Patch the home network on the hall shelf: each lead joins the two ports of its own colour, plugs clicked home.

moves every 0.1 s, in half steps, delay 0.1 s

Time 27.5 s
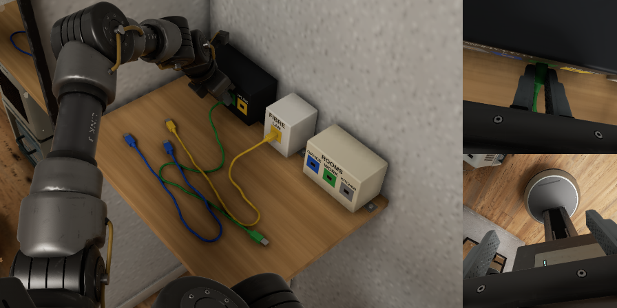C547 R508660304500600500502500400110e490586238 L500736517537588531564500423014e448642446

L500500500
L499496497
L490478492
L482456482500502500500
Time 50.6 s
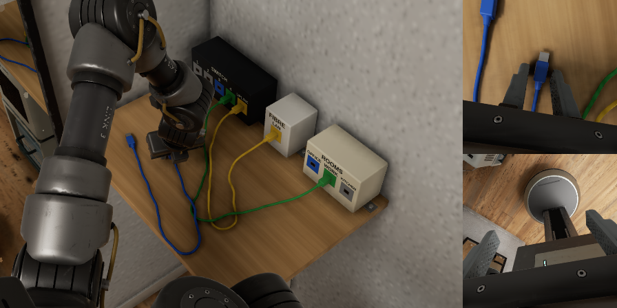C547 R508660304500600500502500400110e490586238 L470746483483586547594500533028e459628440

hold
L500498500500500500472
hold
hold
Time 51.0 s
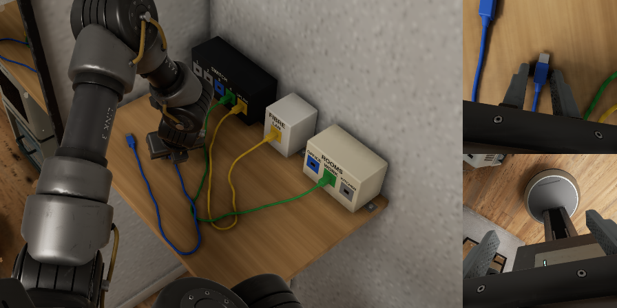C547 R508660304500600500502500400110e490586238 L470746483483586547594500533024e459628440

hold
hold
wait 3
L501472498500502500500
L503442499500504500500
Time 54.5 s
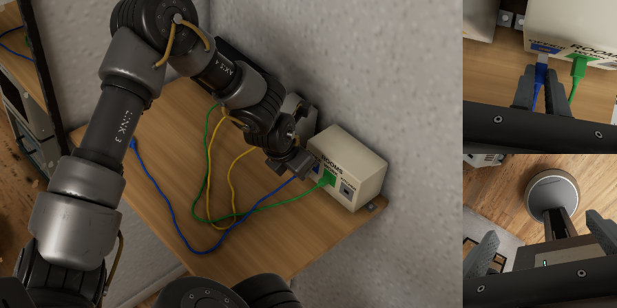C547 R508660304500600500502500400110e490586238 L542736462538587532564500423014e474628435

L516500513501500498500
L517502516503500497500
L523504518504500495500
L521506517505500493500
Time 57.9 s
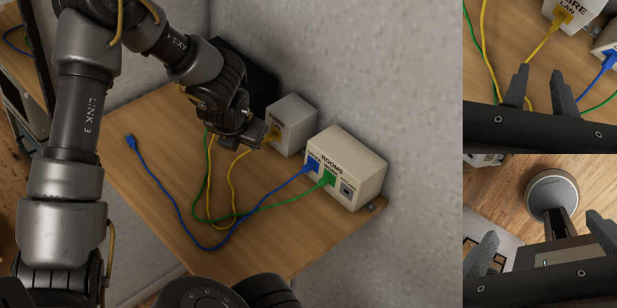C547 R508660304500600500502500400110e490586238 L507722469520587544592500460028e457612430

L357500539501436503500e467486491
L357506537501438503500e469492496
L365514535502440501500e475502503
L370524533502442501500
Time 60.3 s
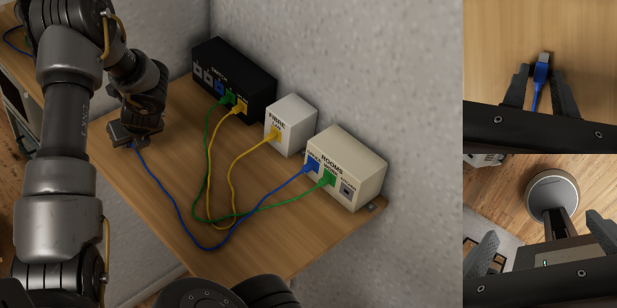C547 R508660304500600500502500400110e490586238 L446746491477587544588500547028e443630441

hold
hold
hold
hold
hold
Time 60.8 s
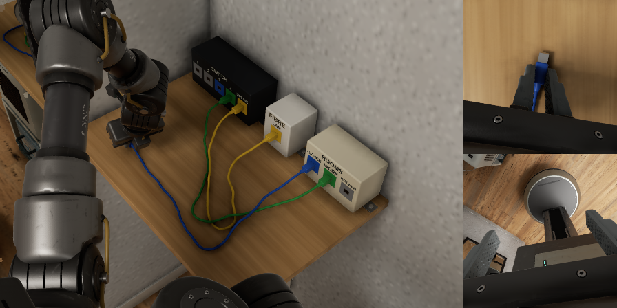C547 R508660304500600500502500400110e490586238 L446746491477587544588500547014e443630441

hold
L500472500500504500500
L502444501500510500500
L506424502502524501500
L511426505500538500500
L521432513500548500500
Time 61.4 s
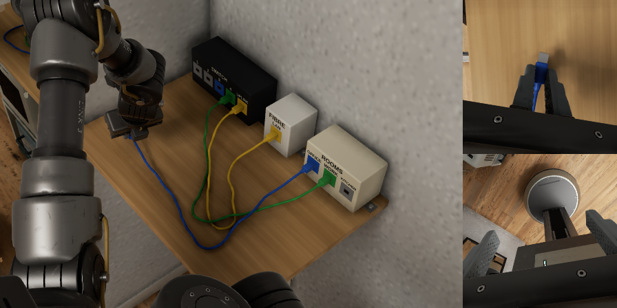C547 R508660304500600500502500400110e490586238 L447738492480587546591500540014e442622437

L532440522500552500500
L544456531500552500500
L551466538500552500500
L557482541500552500500e495504502
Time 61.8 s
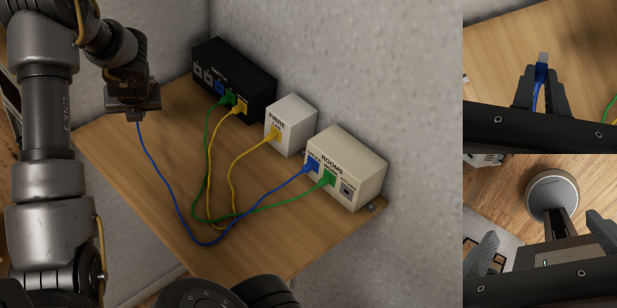C547 R508660304500600500502500400110e490586238 L452726495495587550600501508014e436614431

L559490541500550500500e501512509
L559498539500550500500e502522516
L561498540501552498500e501526520
L559500539501552498500
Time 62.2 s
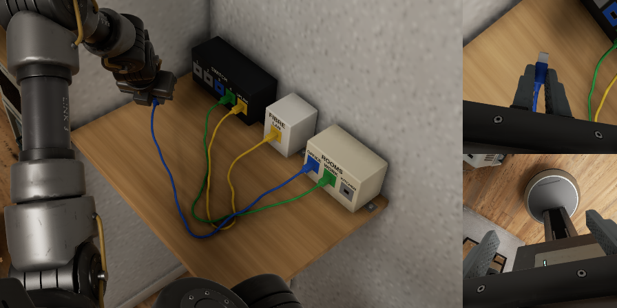C547 R508660304500600500502500400110e490586238 L464723503512587548597501474014e436616432

L559502539501552498500
L558508539500552500500
L556516538500550500500
L556530538500546500500
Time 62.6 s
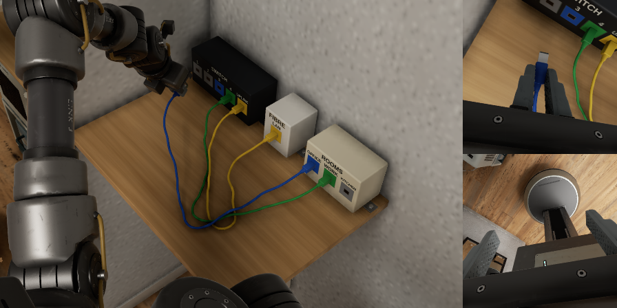C547 R508660304500600500502500400110e490586238 L477724512530587540579500439014e438625438

L555542535501538498500
L545550532501524498500
L533548524
L516530513
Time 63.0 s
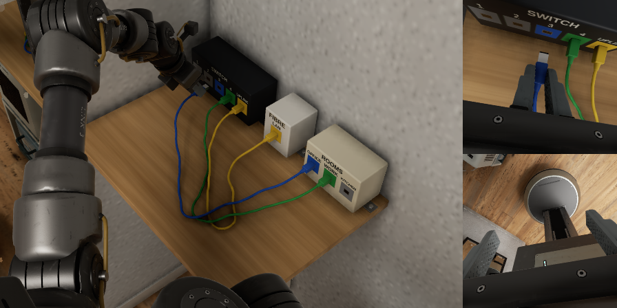C547 R508660304500600500502500400110e490586238 L486731518538587532564500423014e442636444

hold
L500498500
hold
hold
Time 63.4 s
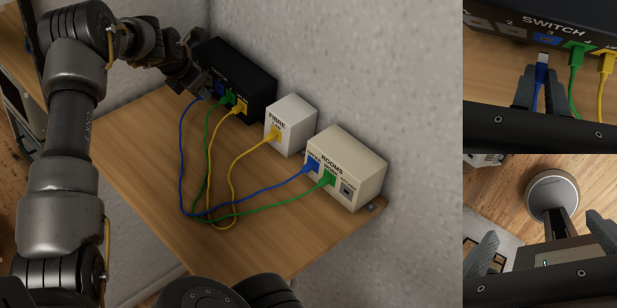C547 R508660304500600500502500400110e490586238 L488735520539587532564500423014e443640445

hold
L510500506
L518500514
L522500515
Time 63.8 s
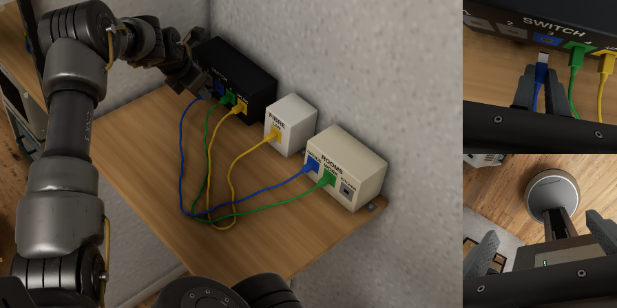C547 R508660304500600500502500400110e490586238 L488735520539586532564500423014e443641445

L517500516
L516500513
L516500513
L518502514503500497500
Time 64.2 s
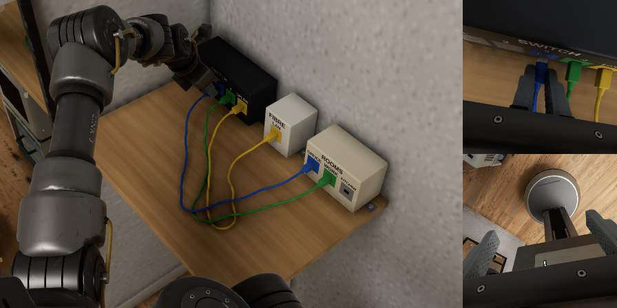C547 R508660304500600500502500400110e490586238 L492736523538587532564500423014e446644447

L521504517504500495500
L521506517507500492500
L520506519507500492500
L520504515504500495500
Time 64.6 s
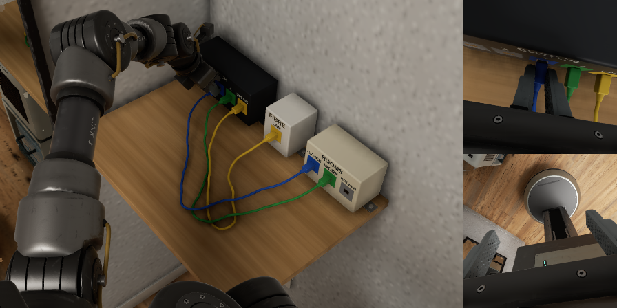C547 R507660303500600500502500400110e490586238 L493736525539586533564500423014e447647447

L518502514499500502500
L518502514497500503500
L516502513497500503500
hold
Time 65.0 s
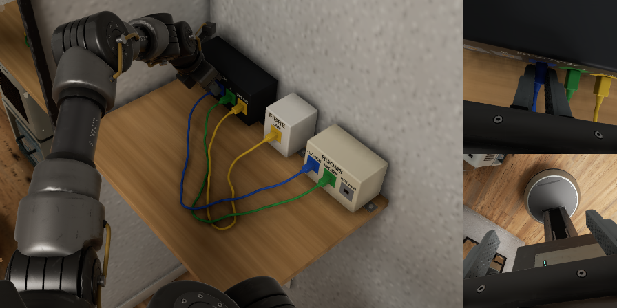C547 R507660303500600500502500400110e490586238 L493736525538587531564500423014e448647447

hold
L511500509
L507500505
L502498501503500499500
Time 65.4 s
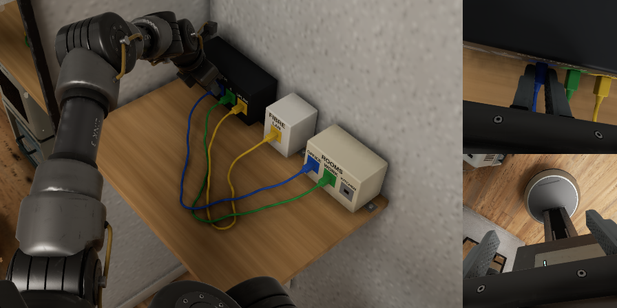C547 R507660303500600500502500400110e490586238 L493736525536588530564500423014e449647447

L501496498
hold
hold
L501496498
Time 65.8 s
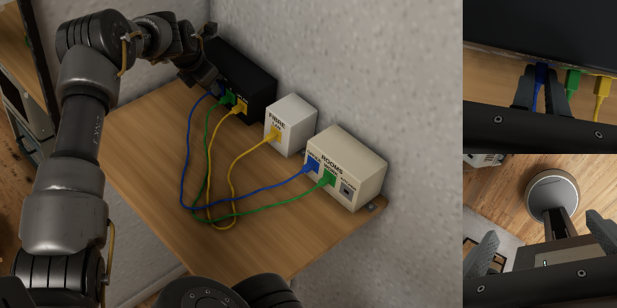C547 R508660304500600500502500400110e490586238 L493736525536588531564501423014e448646447

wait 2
L501498498500500500500
L500498500500500500514
hold
L503498499
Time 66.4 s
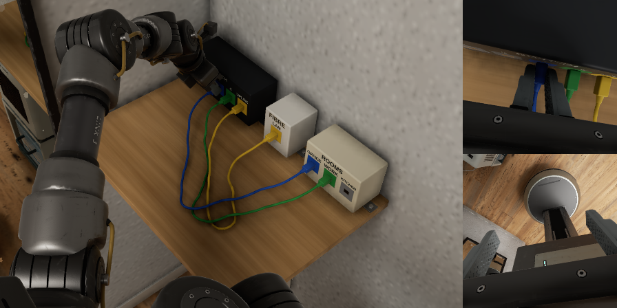C547 R508660304500600500502500400110e490586238 L493736525536588531564501423021e448646447

L503500499
L501498498
L492482493
L485460485500500500540
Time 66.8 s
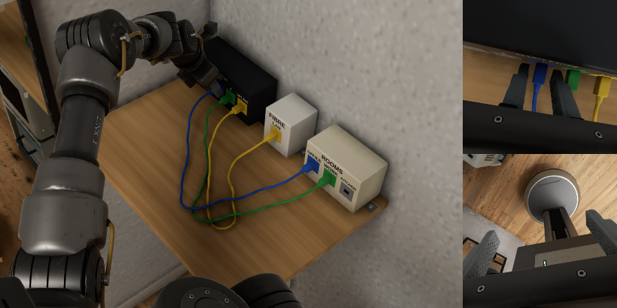C547 R508660304500600500502500400110e490586238 L493735525536588531564500423028e448645447

L472436478500500500540
L465420470500500500540
L460412466500500500540
L459412464499500502540
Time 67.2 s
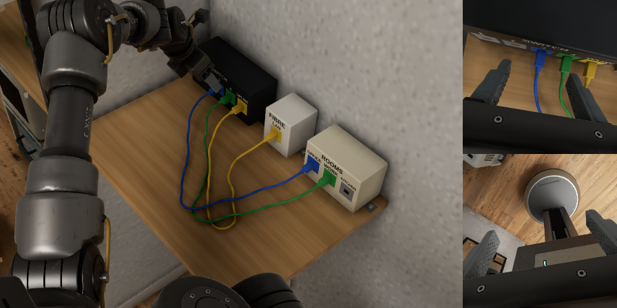C547 R508660304500600500502500400110e490586238 L488723521536588531564501423078e444635443

L457414463
L458420465
L463432470
L472448478
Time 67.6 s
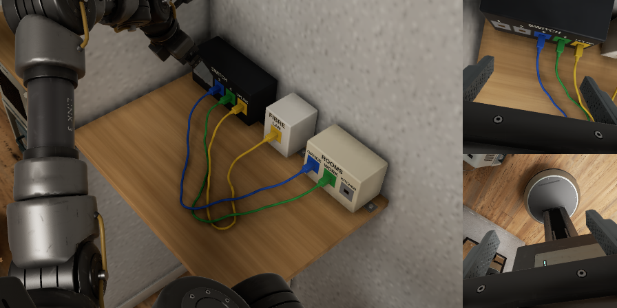C547 R508660304500600500502500400110e490586238 L480707514536588531564501423110e438620435

L486472486
L496490494
L500500500
hold
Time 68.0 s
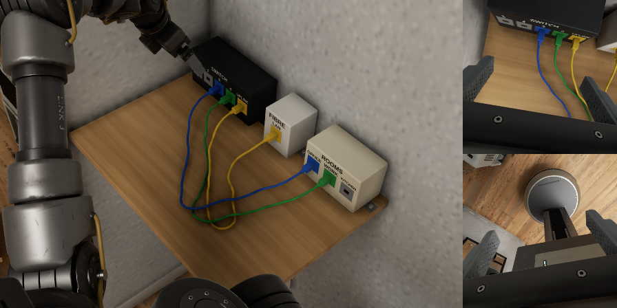C547 R508660304500600500502500400110e490586238 L477702511536588531564501423110e435614431

hold
hold
hold
hold
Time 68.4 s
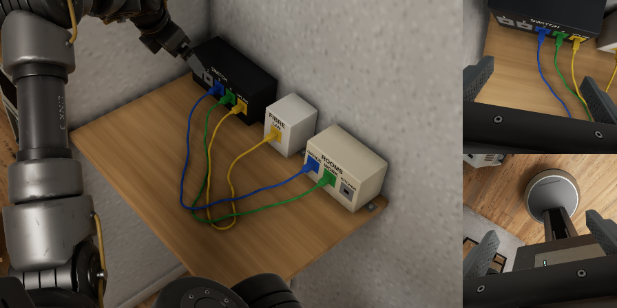C547 R508660304500600500502500400110e490586238 L477702511536588531564501423110e435614431

hold
hold
hold
hold
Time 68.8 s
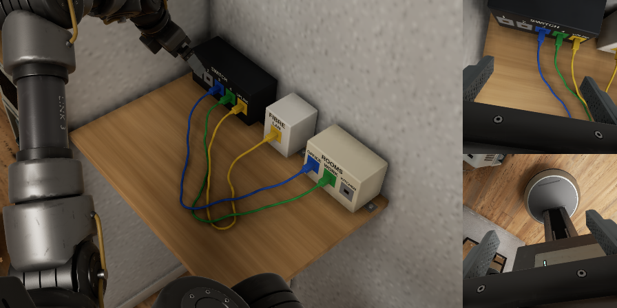C547 R508660304500600500502500400110e490586238 L477702511536588531564501423110e435614431

hold
hold
hold
hold
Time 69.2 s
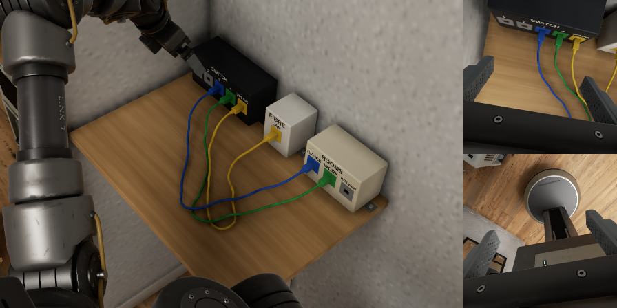C547 R508660304500600500502500400110e490586238 L477702511536588531564501423110e435614431

done
